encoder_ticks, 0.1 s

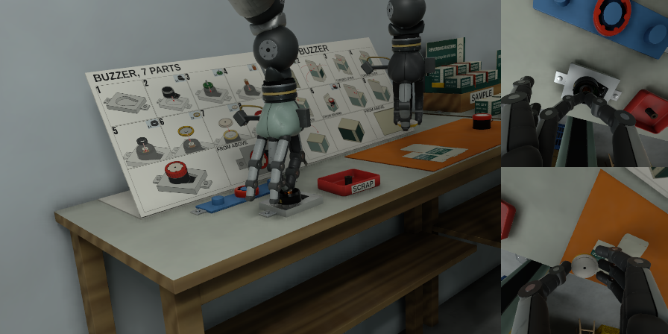R joints 84 70 -123 119 -56 -22 -151, 350 -364 97, 2 -3 -100, 26 -96 3, 39, tips 0 -29 145, 23 25 147, 0 28 147, -23 25 146. L joints 74 6 -112 84 -64 -13 -103, 440 -6 49, -1 0 -100, -1 -100 0, 0, tips 0 9 145, 23 -82 144, 0 -6 147, -23 -78 145. Torso joints 881. Base. Camera -58 764 318, 58 -78 -25, -81 -58 -9
2999,2846,650,3407,1411,1796,326,39,0,-29,145,23,25,147,0,28,147,-23,25,146,2885,2121,768,2999,1319,1899,876,0,0,9,145,23,-82,144,0,-6,147,-23,-78,145,881,0,0,2048

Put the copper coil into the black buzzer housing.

2999,2846,650,3407,1411,1796,326,24,0,-27,145,23,25,146,0,24,146,-23,25,146,2880,2119,765,2992,1325,1897,871,0,0,3,142,23,-81,144,0,3,142,-23,-78,145,881,0,0,2048
